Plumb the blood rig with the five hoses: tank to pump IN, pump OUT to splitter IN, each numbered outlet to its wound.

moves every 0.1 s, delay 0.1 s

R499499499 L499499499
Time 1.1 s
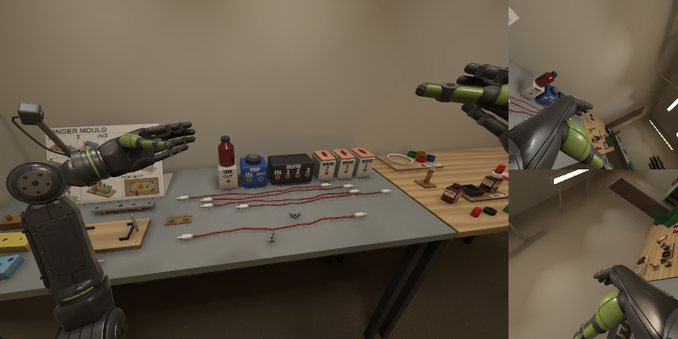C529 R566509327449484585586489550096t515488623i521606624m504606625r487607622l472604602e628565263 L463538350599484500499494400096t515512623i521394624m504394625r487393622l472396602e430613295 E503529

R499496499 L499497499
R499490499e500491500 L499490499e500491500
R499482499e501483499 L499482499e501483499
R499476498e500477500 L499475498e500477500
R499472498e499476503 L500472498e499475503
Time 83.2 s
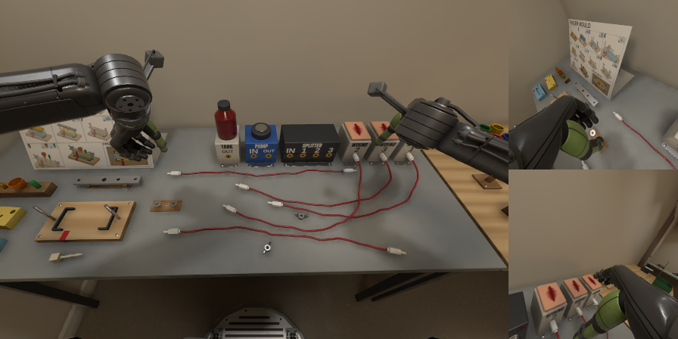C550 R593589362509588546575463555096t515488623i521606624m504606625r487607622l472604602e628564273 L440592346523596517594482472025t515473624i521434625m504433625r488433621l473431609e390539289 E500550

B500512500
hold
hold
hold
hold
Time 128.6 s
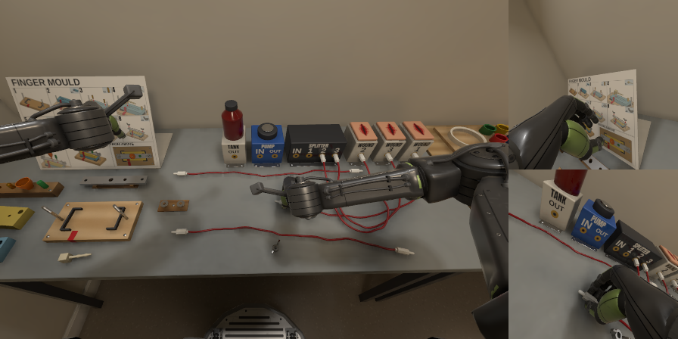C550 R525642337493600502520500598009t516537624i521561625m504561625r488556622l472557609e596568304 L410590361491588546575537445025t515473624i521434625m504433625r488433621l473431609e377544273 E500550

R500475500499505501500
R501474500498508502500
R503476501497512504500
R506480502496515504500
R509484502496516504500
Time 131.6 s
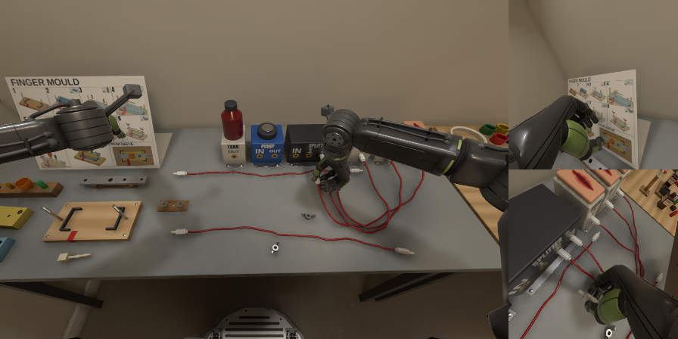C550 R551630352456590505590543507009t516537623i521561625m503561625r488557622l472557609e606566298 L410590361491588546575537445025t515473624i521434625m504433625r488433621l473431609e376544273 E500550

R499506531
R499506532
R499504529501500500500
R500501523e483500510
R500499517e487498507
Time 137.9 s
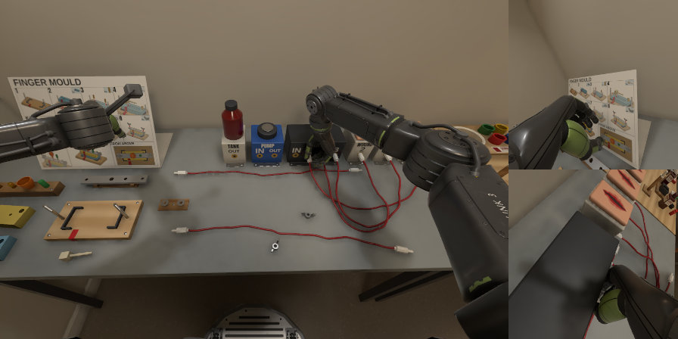C550 R549633379458591505590542491008t509540623i518562626m502563627r487559622l472555609e582568312 L410590362491588546575537445025t515473624i521434625m504433625r488433621l473431609e377544275 E500550

R500503498503494502500
hold
hold
R501499499500500500500
hold
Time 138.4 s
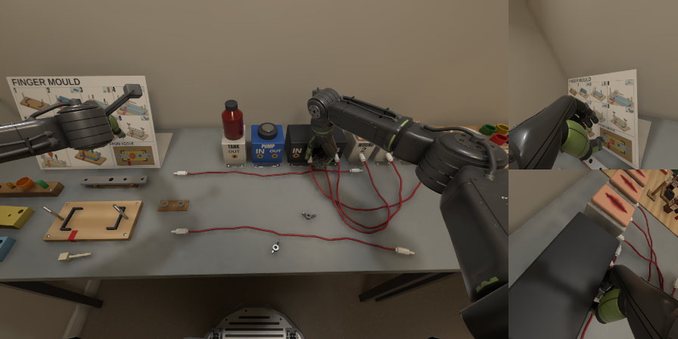C550 R550633377458591506591542498008t511539623i519563626m502562627r487557622l472555609e586568310 L410590361491588546575537445025t515473624i521434625m504433625r488433621l473431609e377544274 E500550

hold
hold
R501499498500500500500
hold
hold
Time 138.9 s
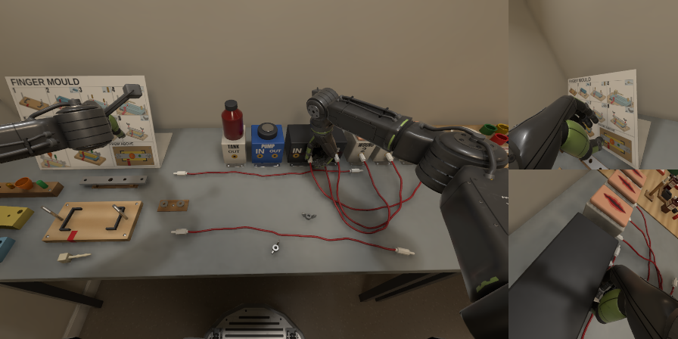C550 R550633376460591507591541496008t511539623i519562626m503562627r487557622l472555609e585567309 L410590361491588546575537445025t515473624i521434625m504433625r488433621l473431609e377544273 E500550

hold
Rt510541476m501483492
Rt509536480i501474489m501485493r501496498l500501501
Rt506517493i501487495m501494496r500502499l500507501
Rt504494500i502500499m501503498r500509500l500510500
Rt503487501i501505499m501505498r500510500l500509500
Rt503485501i501504499m500506498r500509501l500508500
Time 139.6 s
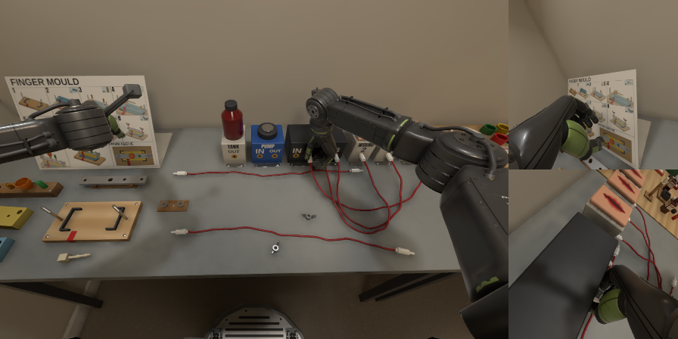C550 R549633376460591506591540496012t513537623i520564626m504563626r488562621l472563609e586567309 L410590360491588546575537445025t515473624i521434625m504433625r488433621l473431609e377544272 E500550

Rt501489501i501503499r500504500l501506500
Rt500497501m500504499
Rm500504499
R505501498501499502500
R505504494502497504500t500501500i500499500
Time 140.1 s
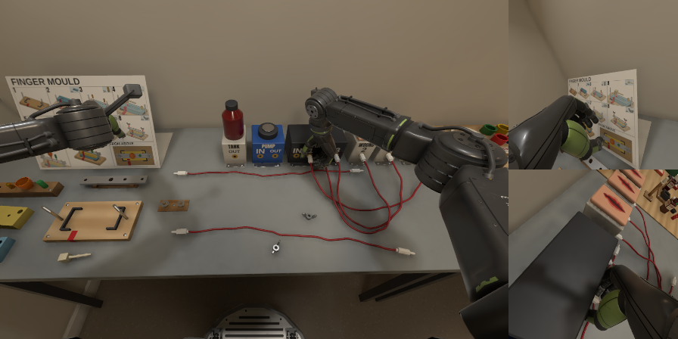C550 R549633376460591506591540496028t515525625i522569625m504566625r488568621l473570609e586567309 L410590360491588546575537445025t515473624i521434625m504433625r488433621l473431609e377544273 E500550

R507505491502497504500
R506504491503499502500
R505503493m500505501
Ri499499501m500506502
hold
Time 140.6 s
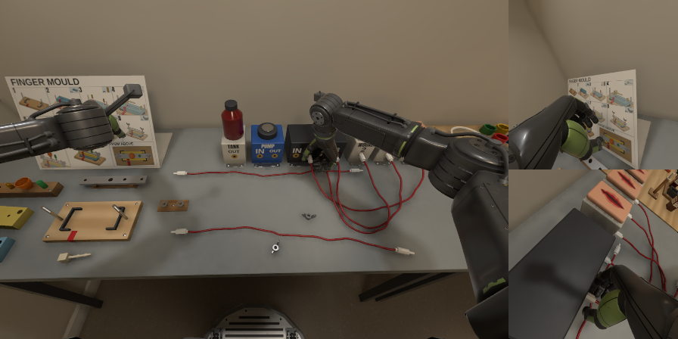C550 R550634373457590509590543501026t515526625i521567625m505565623r488568621l473570609e591568306 L410590361491588546575537445025t515473624i521434625m504433625r488433621l473431609e377544273 E500550

Rm499506502
Rt500502500i500497500r500499500l500499500
Rt500506500i500493500m499498501r500495500l500495500
Rm499497501
Rt500505500m499497501r500495500l500495500
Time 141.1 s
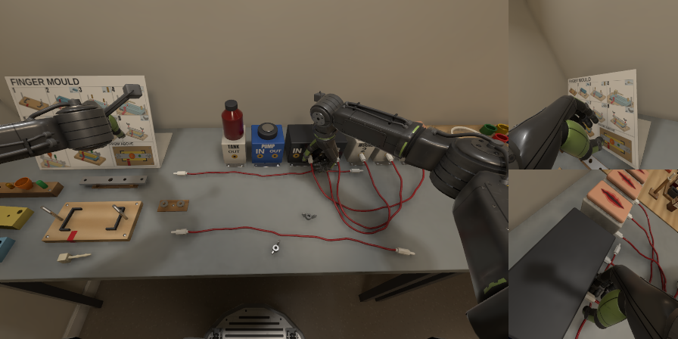C550 R550634373457590509590543501023t515528625i521565626m505566625r488567621l473569609e591568306 L410590360491588546575537445025t515473624i521434625m504433625r488433621l473431609e377544272 E500550

Rt500505499i500500499m499496500r500495500l500495500
Rt500505500m499496500r500495500l500495500
Rm499496500r500495500l500495500
Rt500499500m499496501r500495500l500495500
Rt500508497i500495499m500498499r500496500
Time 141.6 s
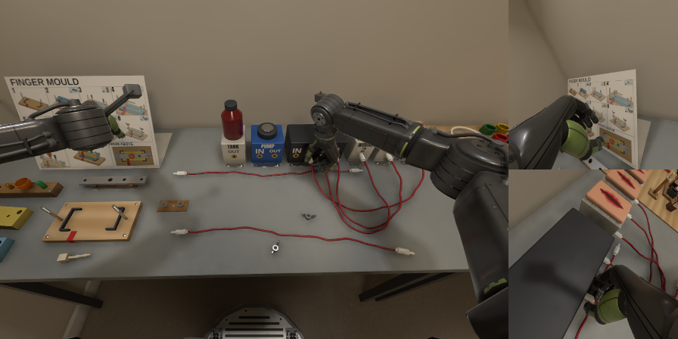C550 R550634373457590509590543501012t516534625i521563625m504558625r488559622l473560609e591568306 L410590360491588546575537445025t515473624i521434625m504433625r488433621l473431609e377544272 E500550

Rt502523491i500487496m500495497r500496500l500497500
Rt504535483i499481493m501492495
Rt504536482i499481492
Ri499481493
Rm500491496
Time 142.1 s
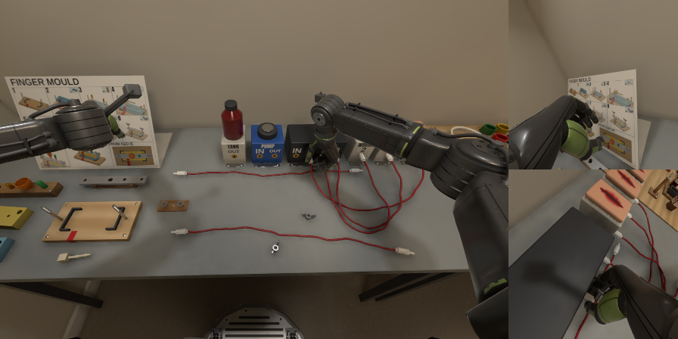C550 R550634373457590509590543501007t516537624i520561625m504557625r487556622l473556609e592569306 L410590360491588546575537445025t515473624i521434625m504433625r488433621l473431609e377544272 E500550

hold
Ri499480492m500490496l500499500
R501500500500501501500t505541476i499476489m500488494r500497499
R501500502499503501500t506542475i499475489m501487494
R500499504498504501500t506543474
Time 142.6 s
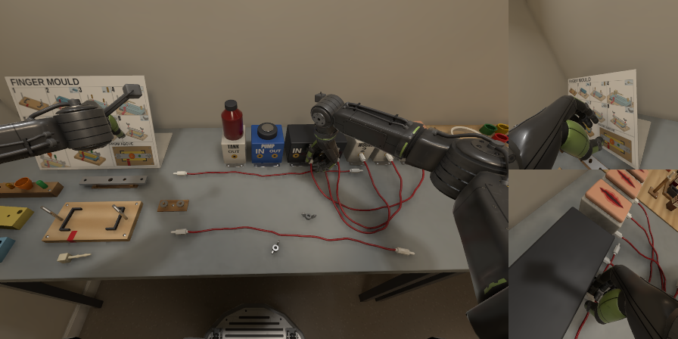C550 R550634373457590509590543500007t515538624i520561625m504557625r487556622l472555609e591569306 L410590360491588546575537445025t515473624i521434625m504433625r488433621l473431609e377544273 E500550

R500499506498504500500
R500499508499505500500i503475489
R500499510499505501500
R500498512499505501500i502474489m500486493r502491496
R499498514500504501500
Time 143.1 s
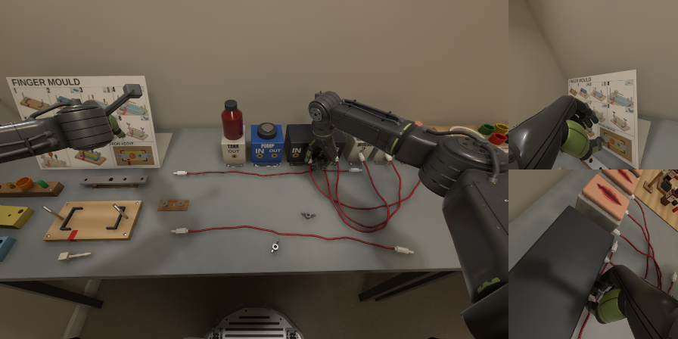C550 R550634375457590507590544492007t513538624i520561625m505559626r487557623l472555609e587569310 L410590361491588546575537445025t515473624i521434625m504433625r488433621l473431609e377544274 E500550

R499497514501503501500
hold
hold
hold
R498497513502502501500
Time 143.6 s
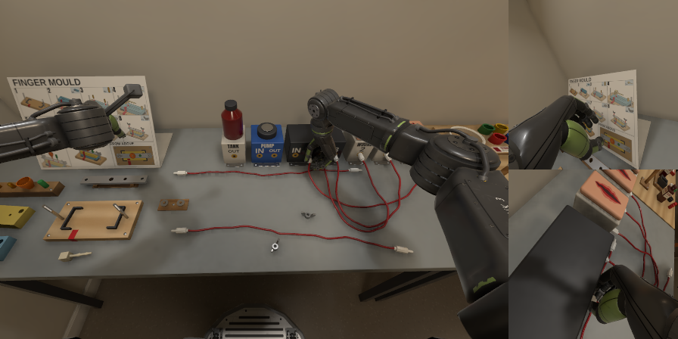C550 R549634376457590506589544487007t511539623i521560626m502559626r487557623l472555609e584569311 L410590361491588546575537445025t515473624i521434625m504433625r488433621l473431609e377544275 E500550

R497497514501504501500
R496496515501505501500
R495495515501504501500
hold
R496496514503501501500
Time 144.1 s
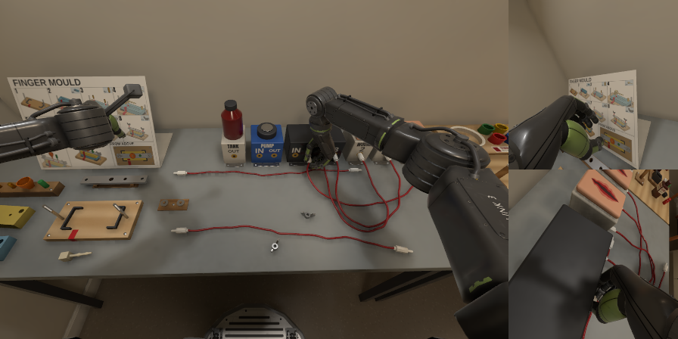C550 R549634377457590506588543480006t510540623i521561626m502561626r487558623l472555609e581569312 L410589361491588546575537445025t515473624i521434625m504433625r488433621l473431609e376544275 E500550

Ri498473487m503482492l500499500
hold
hold
R498496515504499501500
R501495516505498501500
R502494516505498501500
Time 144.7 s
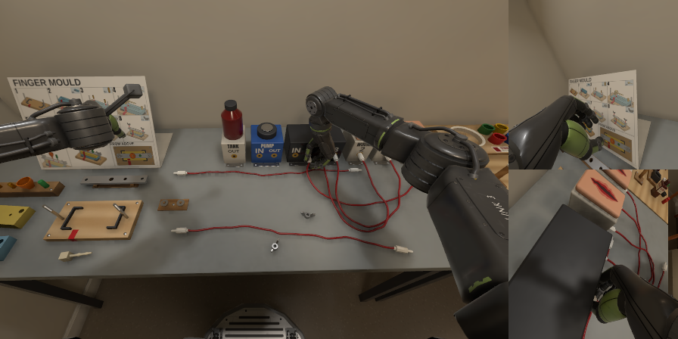C550 R549634377457590506588543480006t510540623i523561626m504561627r487558623l472554609e580569313 L410589361491588546575537445025t515473624i521434625m504433625r488433621l473431609e376544275 E500550

R503494513504498500500
R503494513
hold
hold
R503496509506498500500
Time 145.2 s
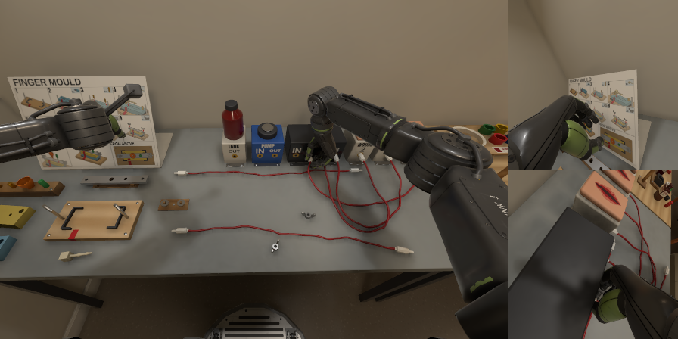C550 R550634377457590505588543483006t510540623i523561626m504561627r487558623l472554609e582569312 L410590361491588546575537445025t515473624i521434625m504433625r488433621l473431609e377544275 E500550

R503497505507495500500
R503498502506494500500
R503499499505494500500
R502499499
hold
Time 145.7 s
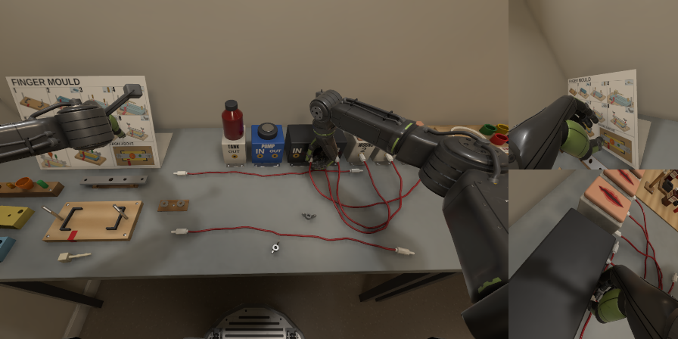C550 R550634375456590507590544493006t513539623i524561626m504559626r488556622l472554609e588569308 L410590361491588546575537445025t515473624i521434625m504433625r488433621l473431609e377544273 E500550

R502498500
hold
Rt508542475r501493497
Rt506531484i496480491m500489494r500497498l500503500
Rt503508497i497493497m500500498r500505499l499509500
R503497500501500500500t501491500i499504499m500507499r500509499l500513500
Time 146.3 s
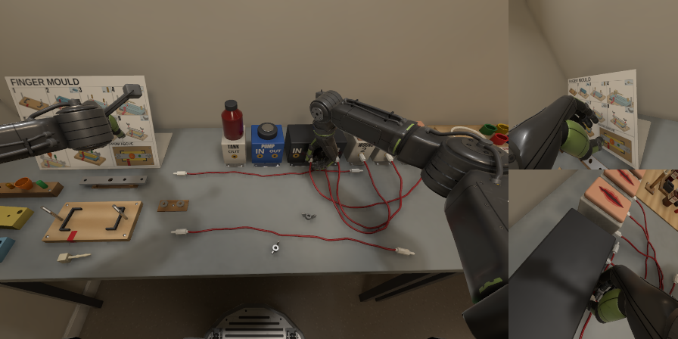C550 R550634375456590508590544494007t514538624i522561626m504559626r488556622l472555609e588569308 L410590360491588546575537445025t515473624i521434625m504433625r488433621l473431609e377544273 E500550

Rt502488501i500505500m500508500r500510500l500510500
Rt502488501i500505500m500508500r500509500l501507500
Rt501493501m500508501r500504500
R503499500t500499500m500508501r500501500
Ri499500500m500508501r500499500
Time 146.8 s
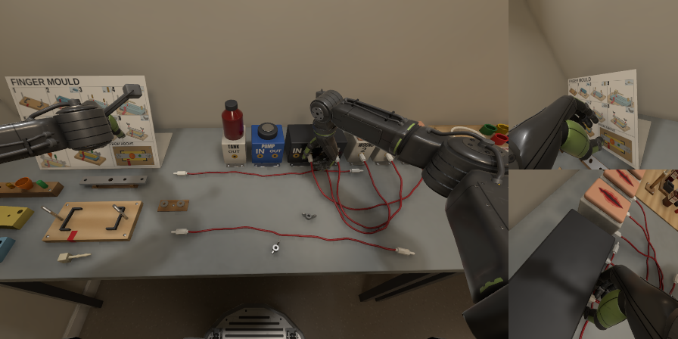C550 R550633375456590508590544494025t515526625i521567626m504564624r488568621l473569609e589569308 L410590360491588546575537445025t515473624i521434625m504433625r488433621l473431609e377544273 E500550

Ri500499500m500508501
R504499499
R506496498m500508502
R507491495
R508482490e512490496
R509474485501499499500e517485494
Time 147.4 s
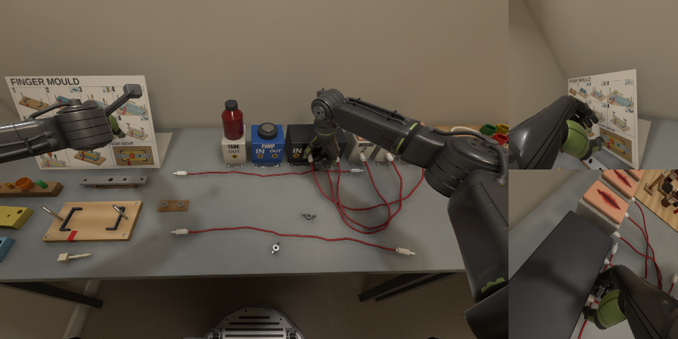C550 R551632374457590509590544494025t515527624i521566626m504568625r488567621l473569609e590568307 L410590360491588546575537445025t515473624i521434625m504433625r488433621l473431609e377544273 E500550

R508466479502497497500m500501501
R507462474503495495500m500496500
R506460472505494493500m500494499
R507460471505492492500
R507460471505492491500
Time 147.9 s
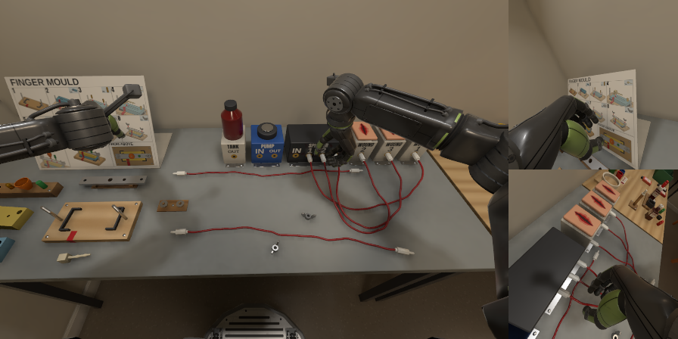C550 R555614363463592511593537502026t515527624i521566626m504569626r488567621l473569609e601559302 L410590360491588546575537445025t515473624i521434625m504433625r488433621l473431609e376544272 E500550

R508461471506492491500e515479489 Le501501502
R507465474505493492500e513478489
R506471479503495494500e510475490
R504480485502496496500e505478493
R503488490e502488496
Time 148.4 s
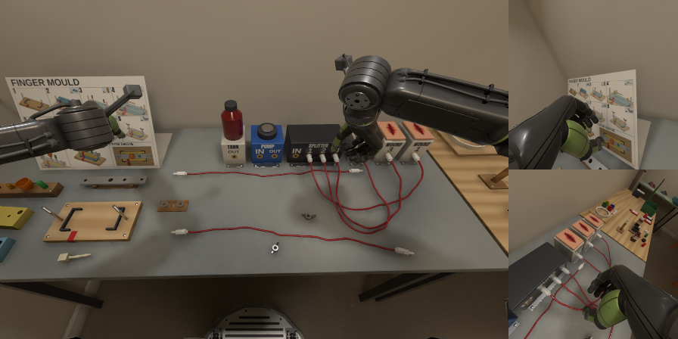C550 R559595349475596516596522517025t515527624i521566626m504567625r488567621l473569609e609548295 L410590361491588546575537445025t515473624i521434625m504433625r488433621l473431609e376545273 E500550

R501494495e500495499
hold
hold
hold
B500501500
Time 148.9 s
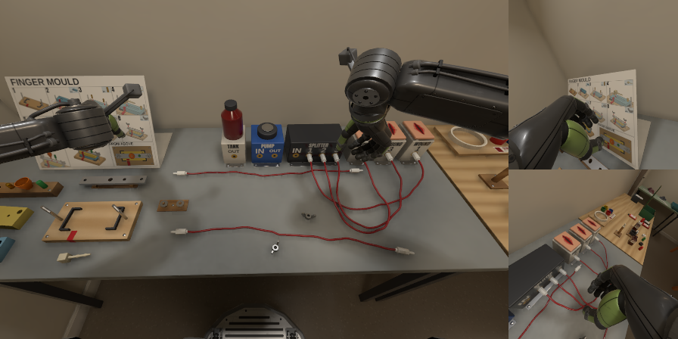C550 R559592346476596516596521519025t515527624i521566626m504567625r488567621l473569609e610544294 L410590361491588546575537445025t515473624i521434625m504433625r488433621l473431609e376545273 E500550

B498506500
B493516500
B488528500
B484538501
B481546501
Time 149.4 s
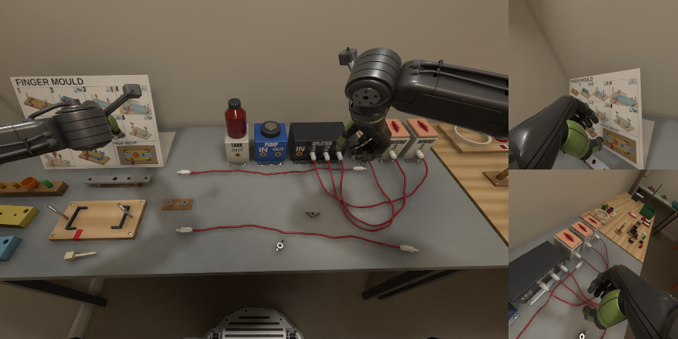C550 R558593346476596516596521519025t515527624i521566626m504567625r488567621l473569609e608544293 L409589360490588546574537445025t515473624i521434625m504433625r488433621l473431609e374545271 E500550

B478552501
B477555500
R503500500 B476556500
B477554500
B479550501
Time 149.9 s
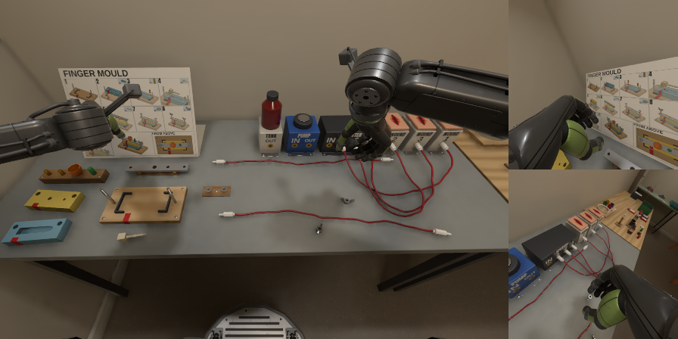C550 R559592346476596516596521519025t515527624i521566626m504567625r488567621l473569609e611544294 L410590360491588546575537445025t515473624i521434625m504433625r488433621l473431609e377545273 E500550

B482543501
B485535500
B489525500
B494514500
hold
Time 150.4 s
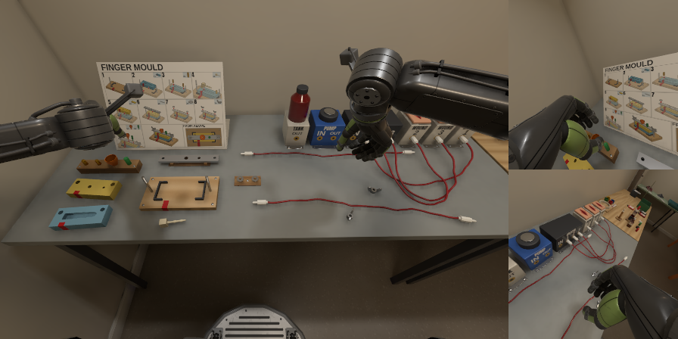C550 R560592347477596516596520519025t515527624i521566626m504567625r488567621l473569609e613544294 L411590361491588546575536445025t515473624i521434625m504433625r488433621l473431609e379545274 E500550

hold
hold
hold
hold
hold
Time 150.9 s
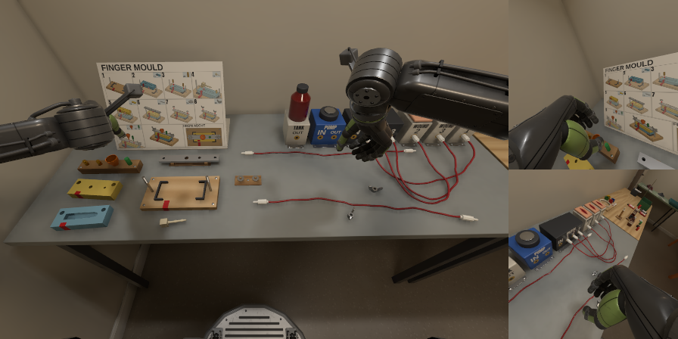C550 R559592346476596516596521519025t515527624i521566626m504567625r488567621l473569609e610544293 L409590361491588546575537445025t515473624i521434625m504433625r488433621l473431609e376545272 E500550

hold
hold
hold
hold
R498500501500498500500
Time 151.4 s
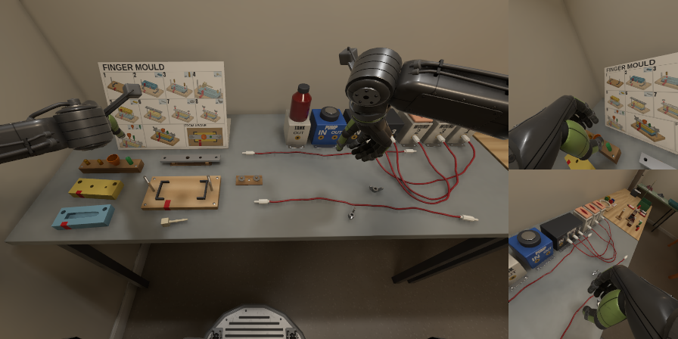C550 R559592347476596516596521519025t515527624i521566626m504567625r488567621l473569609e610544294 L410590361491588546575537445025t515473624i521434625m504433625r488433621l473431609e376545273 E500550

R494501503500496499500
R488504507501493499500
R483506512501489498500
R478508517501485498500
R474510519501483498500
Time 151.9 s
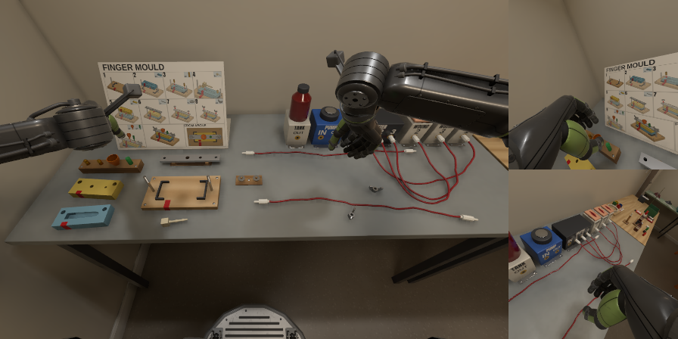C550 R554594350476596514594519529025t515527624i521566626m504567625r488567621l473569609e607545297 L410590361491588546575537445025t515473624i521434625m504433625r488433621l473431609e376545273 E500550

R473510519502483497500
R473510519502483497500
R473510520502482497500e480502513
R473509520502482497500e480501512
R473509520502482498500e480502511
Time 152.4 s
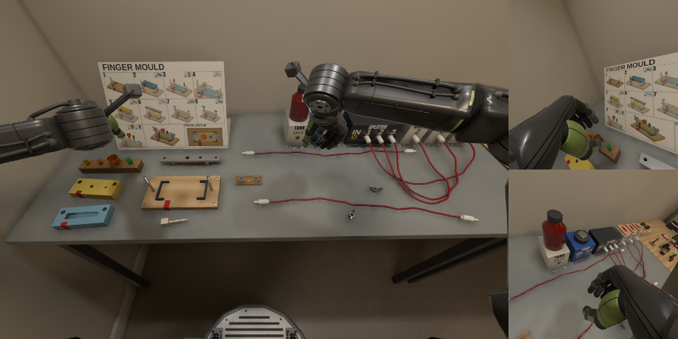C550 R540600361478597508580513559025t515527624i521566626m504567625r488567621l473569609e596547305 L410590360491588546575537445025t515473624i521434625m504433625r488433621l473431609e377545273 E500550

R473510520502482498500e479505511
R474510519502483497500
R473510519502483497500
R473510520501482498500
R474510520501482498500
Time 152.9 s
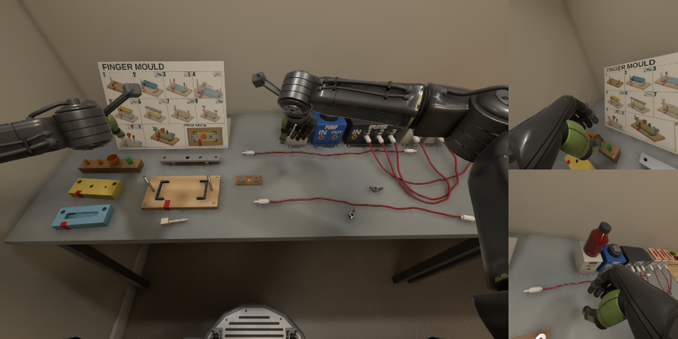C550 R523607374483598503553506584025t515527624i521566626m504567625r488567621l473569609e582550311 L410590360491588546575537445025t515473624i521434625m504433625r488433621l473431609e377545272 E500550

R473510520502482498500
R473510519502483498500
R474511518502483498500
R475513517502482497500e474509505
R478517516502482498500e475509504
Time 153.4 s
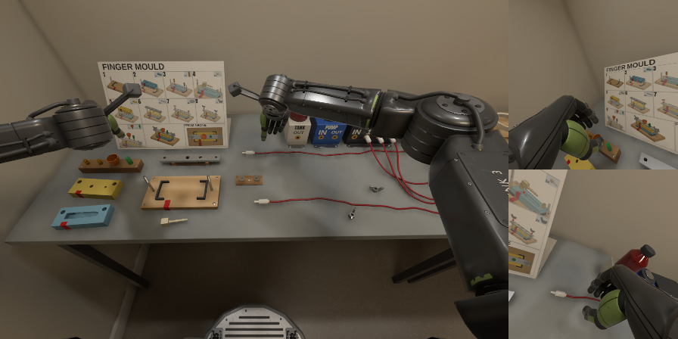C550 R509612384487599500526503597025t515527624i521566626m504567625r488567621l473569609e572554314 L410590360491588546575537445025t515473624i521434625m504433625r488433621l473431609e377545272 E500550

R481521514502484498500e477514502
R486522511502487498500
R490522507501489499500
R493514504501493500500
R496508502501497500500
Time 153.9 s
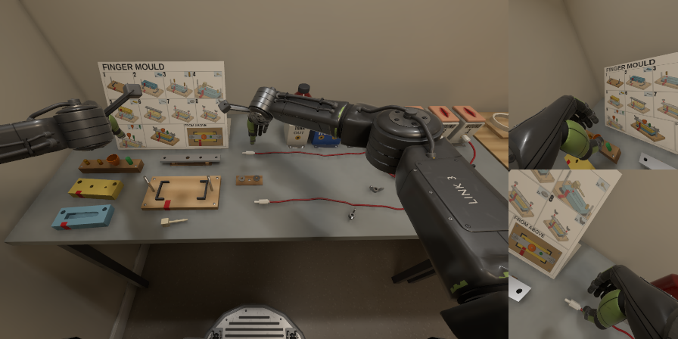C550 R500624391492600499497501600025t515527624i521566626m504567625r488567621l473569609e561561315 L410590360491588546575537445025t515473624i521434625m504433625r488433621l473431609e377545272 E500550

R499504500
hold
hold
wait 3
R502498499
hold
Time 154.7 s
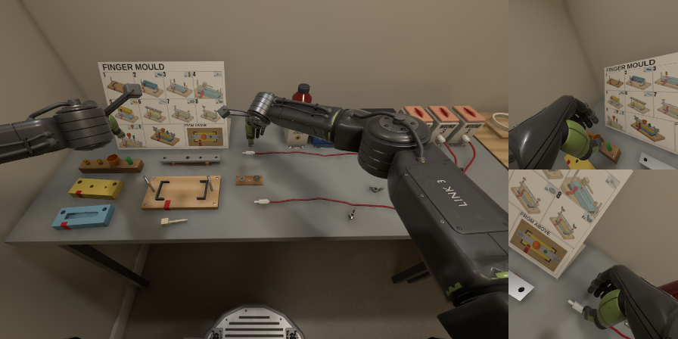C550 R498627392492600500494500600025t515527624i521566626m504567625r488567621l473569609e559563315 L410590360491588546575537445025t515473624i521434625m504433625r488433621l473431609e377545272 E500550

hold
R501498498
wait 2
R501503499
R502509498
R502516498500501500500
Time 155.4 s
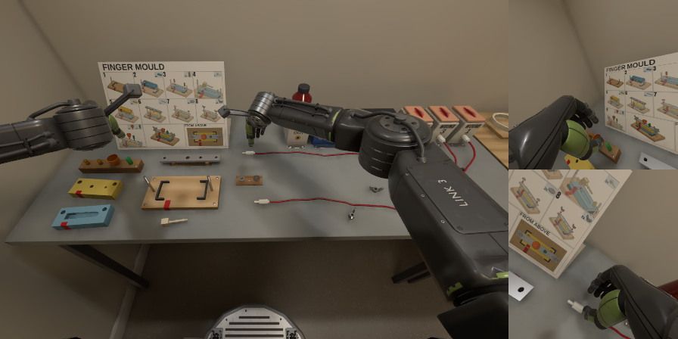C550 R499627392492600500495500600025t515527624i521566626m504567625r488567621l473569609e559563315 L410590360491588546575537445025t515473624i521434625m504433625r488433621l473431609e377545272 E500550

R502521498
R500521498500501500500
R501519498
R501513498
R501507498
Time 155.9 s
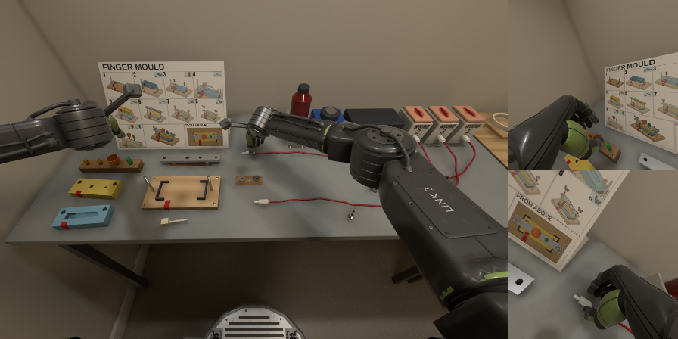C550 R499638392492600499496500600025t515527624i521566626m504567625r488567621l473569609e556570314 L410590360491588546575537445025t515473624i521434625m504433625r488433621l473431609e377545272 E500550

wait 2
R501499499
hold
Rt500504500i500494500m500495500r500495500l500495500
R500500498
R500502498t500504500i500494500m500495500r500495500l500495500
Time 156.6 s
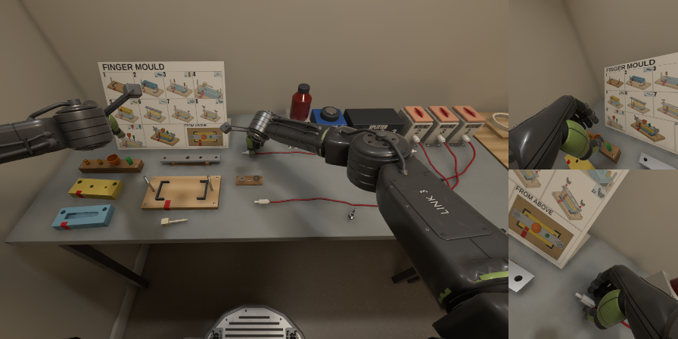C550 R499640392492600500496500600023t515528624i521565626m504566625r488566621l473568609e556571314 L410590360491588546575537445025t515473624i521434625m504433625r488433621l473431609e377545272 E500550

R500505499t500504500i500494500m500495500r500495500l500495500
R501506499t500504500i500494500m500495500r500495500l500495500
Rt500499500r500495500l500495500
Ri500499499m500496500r500495500l500494500
Rt500508498i499494498m500499500r500493500l500494500
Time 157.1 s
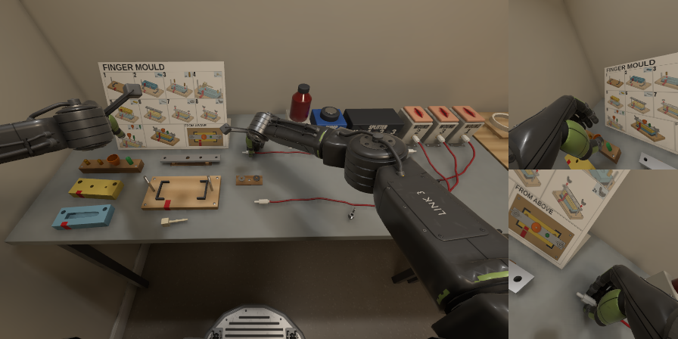C550 R499641393492600500496499600013t515531625i521558626m504558625r488558622l473559609e555572314 L410590360491588546575537445025t515473624i521434625m504433625r488433621l473431609e377545273 E500550

Rt502523492i499487495m500497498
Rt504536485i498482492m500494497
Rt505537483i498479491m500492497
Rm501491496
R502505497i499478490
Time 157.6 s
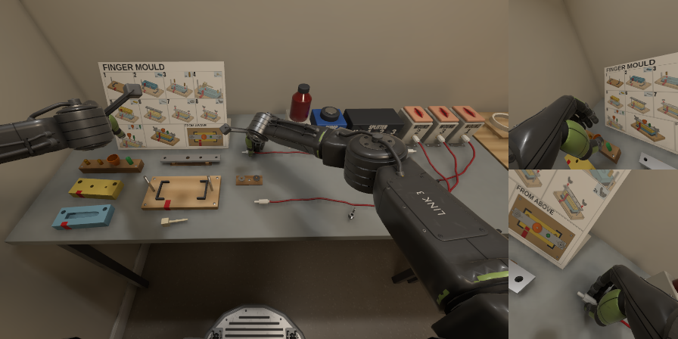C550 R498641393492600500496499600009t515534624i520557626m504558625r487552622l472553609e555572314 L410590361491588546575537445025t515473624i521434625m504433625r488433621l473431609e377545273 E500550

Rt504536483i494479491m501490496r501494497l500499500
Rt504537482l500498500
hold
Ri498477490m500489496
hold
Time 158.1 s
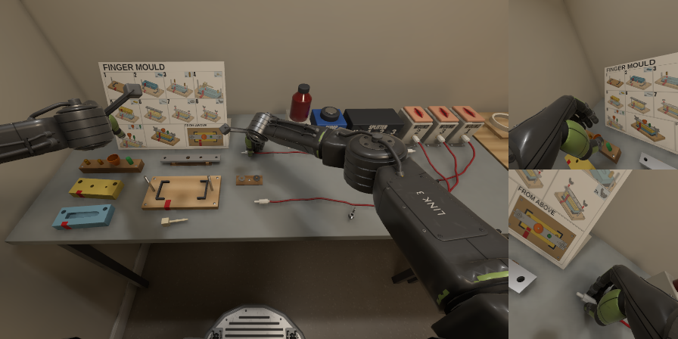C550 R498641393492600500496499600009t515534624i520557626m504558625r488550621l472552609e555572314 L410590361491588546575537445025t515473624i521434625m504433625r488433621l473431609e377545273 E500550

R504505498
R503501496t504537482i498476489l500499500e501497500
R502495493e504493502
R500484489e509488503
R498471486
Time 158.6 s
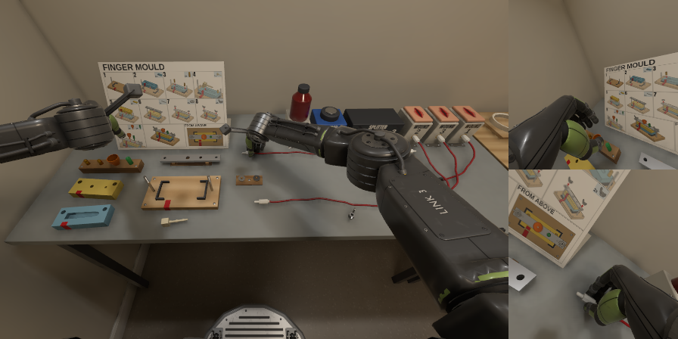C550 R498641391492600500496500600009t516534624i522557627m503557625r488550621l472551609e556570314 L410590361491588546575537445025t515473624i521434625m504433625r488433621l473431609e377545273 E500550

R495465481500501500500
R491464477500502500500
R487464475500502500500
R485465474500502500500e499477502
R484466473499502500500
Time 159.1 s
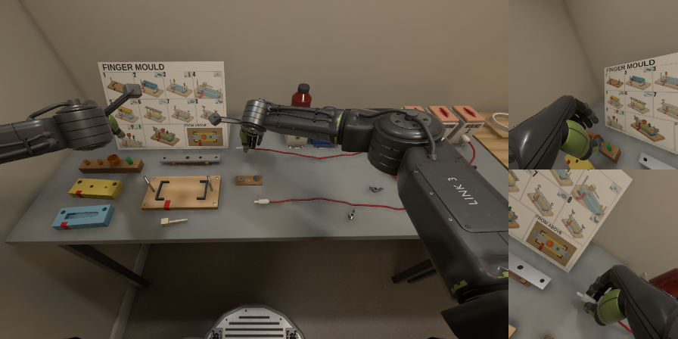C550 R494623381492600500498499600009t516534624i522557627m503557625r488550621l472550609e562560315 L410590360491588546575537445025t515473624i521434625m504433625r488433621l473431609e377545273 E500550

R484466473499502500500
R484466473
R484465473500502500500
R484465473
R484467473500502500500e488478498
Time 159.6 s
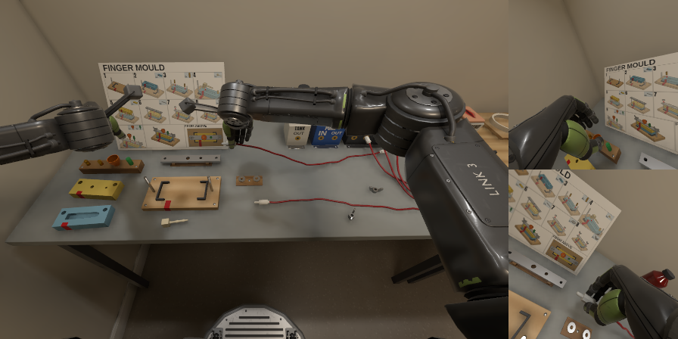C550 R484606367492600501503500600009t516534624i522557627m503557625r488550621l472550609e561549316 L410591360491588546575537445025t515473624i521434625m504433625r488433621l473431609e377545273 E500550

R485473472500502500500
R484480469499502499500
R484491467499502500500
R485504465500502500500
R486513463500502500500
